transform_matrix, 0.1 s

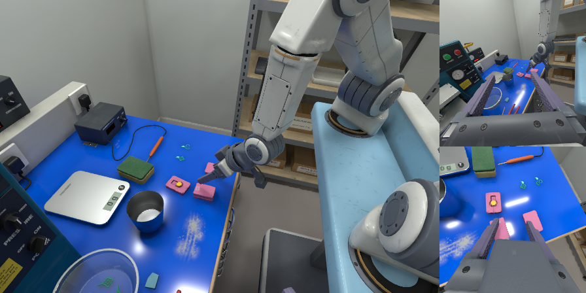R 625 -43 827, 52 -25 -82, -41 -91 2, 61. L 494 327 1081, 57 -79 -23, -82 -55 -13, 80. Camera 533 380 1344, 12 -72 -69, -97 -23 7
right matrix: 0.754 -0.407 0.515 0.625 -0.322 -0.913 -0.251 -0.043 0.572 0.023 -0.820 0.827; gripper: 0.061
left matrix: 0.024 -0.822 0.569 0.494 -0.261 -0.555 -0.790 0.327 0.965 -0.130 -0.228 1.081; gripper: 0.080

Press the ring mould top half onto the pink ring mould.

right matrix: 0.675 -0.588 0.446 0.626 -0.482 -0.809 -0.337 -0.058 0.559 0.013 -0.829 0.827; gripper: 0.064
left matrix: 0.024 -0.822 0.569 0.494 -0.262 -0.555 -0.790 0.327 0.965 -0.130 -0.229 1.081
